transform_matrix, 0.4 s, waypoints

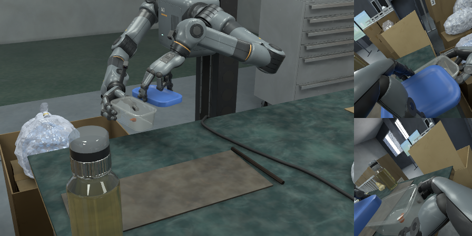R 496 410 85, -25 92 -29, 96 26 1, 70, tips 16 5 124, 28 92 125, 6 90 124, -13 42 57. L 415 492 165, 7 -13 -99, -96 -26 -3, 94, tips 17 8 123, 29 -103 125, 6 -102 125, -14 -43 57. Camera 924 1639 623, -41 -82 -40, -89 45 0
right matrix: -0.082 0.965 -0.251 0.496 0.278 0.264 0.924 0.410 0.957 0.006 -0.290 0.085; gripper: 0.070; thumb: 0.016 0.005 0.124; index: 0.028 0.092 0.125; middle: 0.006 0.090 0.124; ring: -0.013 0.042 0.057
left matrix: 0.257 -0.964 0.066 0.415 -0.956 -0.264 -0.130 0.492 0.143 -0.029 -0.989 0.165; gripper: 0.094; thumb: 0.017 0.008 0.123; index: 0.029 -0.103 0.125; middle: 0.006 -0.102 0.125; ring: -0.014 -0.043 0.057

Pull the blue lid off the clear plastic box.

right matrix: -0.081 0.965 -0.249 0.497 0.277 0.262 0.924 0.410 0.957 0.006 -0.289 0.085; gripper: 0.055; thumb: 0.019 0.039 0.120; index: 0.027 0.074 0.125; middle: 0.006 0.071 0.121
left matrix: 0.257 -0.964 0.069 0.337 -0.956 -0.264 -0.130 0.529 0.143 -0.032 -0.989 0.136; gripper: 0.079; thumb: 0.018 -0.009 0.126; index: 0.030 -0.096 0.126; middle: 0.005 -0.090 0.126; ring: -0.013 -0.043 0.057
